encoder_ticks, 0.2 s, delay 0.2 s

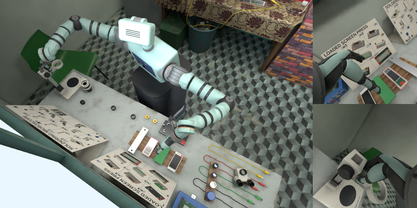R joints 107 83 -87 89 107 -115 143, 587 -450 251, 10 2 -99, 23 -97 0, 24, tips 13 22 107, 18 58 108, 4 58 108. L joints -28 80 56 119 117 -76 49, 404 435 229, 5 -31 -95, -100 -10 -2, 81, tips 13 10 103, 18 -89 104, 3 -90 105. Torso joints 170. Base. Camera 558 625 1159, -29 -37 -89, -72 69 -5
3263,2992,1056,3057,3268,744,3677,24,13,22,107,18,58,108,4,58,108,1729,2960,2687,3406,3375,1182,2602,81,13,10,103,18,-89,104,3,-90,105,170,0,0,2048

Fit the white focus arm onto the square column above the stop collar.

3245,2994,1054,3070,3250,765,3683,9,14,53,97,17,44,104,4,45,103,1729,2959,2687,3406,3375,1182,2601,81,13,10,103,18,-89,104,3,-90,105,170,0,0,2048
